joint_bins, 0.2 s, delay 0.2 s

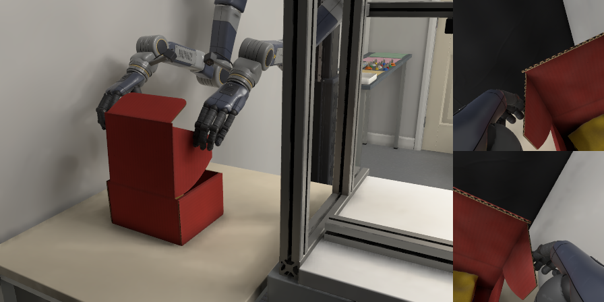R joints 12 26 -8 83 9 -58 10, 633 -227 226, 24 18 -95, 96 -20 20, 74, tips 15 2 124, 21 92 125, 4 92 125, -13 92 121, -27 92 108. L joints -57 47 66 74 -30 -47 0, 638 22 225, 23 -19 -96, -97 -12 -21, 75, tips 15 -2 124, 21 -92 125, 4 -92 125, -12 -92 122, -27 -90 109. Torso joints 742. Base. Camera 1452 559 549, -81 -49 -34, -51 86 -3

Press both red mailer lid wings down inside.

128 125 128 130 132 129 126 198 128 128 128 128 128 128 128 128 128 128 128 128 128 128 128 126 126 129 130 134 128 126 200 128 128 128 128 128 128 128 128 128 128 128 128 128 128 128 128 128 128 128
